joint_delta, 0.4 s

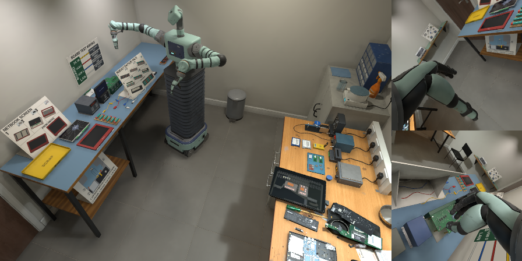R joints -37 84 50 74 155 -109 -33, 253 -632 334, 0 0 -100, 76 66 0, 15, tips 13 26 104, 20 53 105, 6 53 106. L joints 64 91 -53 114 97 -76 66, 476 343 345, 0 0 -100, -100 0 0, 81, tips 13 10 103, 18 -89 104, 3 -89 105. Torso joints 375. Base. Camera 1587 1418 1413, -56 -45 -70, -61 79 -2

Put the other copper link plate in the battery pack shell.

R516515473491500512495500t500500500i500500500m500499500 L503480495476498495491500 B566479559
